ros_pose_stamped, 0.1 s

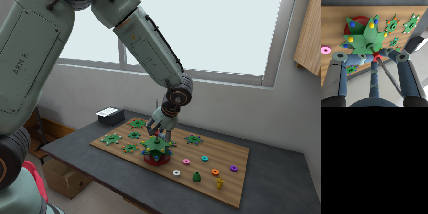R 432 -54 134, 20 49 -85, 31 79 53, 21, tips 0 -12 132, 18 10 147, -20 11 148. Base. Camera -35 -435 482, 73 58 -36, 62 -78 0
pose: {position: {x: 0.4317, y: -0.0538, z: 0.1342}, orientation: {x: 0.182, y: 0.944, z: 0.270, w: 0.054}}
gripper: {position: 0.0206}
thumb: {thumb_x: 0.0000, thumb_y: -0.0119, thumb_z: 0.1324}
index: {index_x: 0.0178, index_y: 0.0101, index_z: 0.1472}
middle: {middle_x: -0.0199, middle_y: 0.0106, middle_z: 0.1479}
base: {forward: 0.0000, left: 0.0000, turn_left: 0.000}

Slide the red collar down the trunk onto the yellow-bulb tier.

pose: {position: {x: 0.4307, y: -0.0541, z: 0.1122}, orientation: {x: 0.183, y: 0.944, z: 0.269, w: 0.055}}
gripper: {position: 0.0056}
thumb: {thumb_x: 0.0000, thumb_y: -0.0120, thumb_z: 0.1324}
index: {index_x: 0.0098, index_y: 0.0093, index_z: 0.1446}
middle: {middle_x: -0.0123, middle_y: 0.0080, middle_z: 0.1453}
base: {forward: -0.0002, left: 0.0001, turn_left: 0.000}
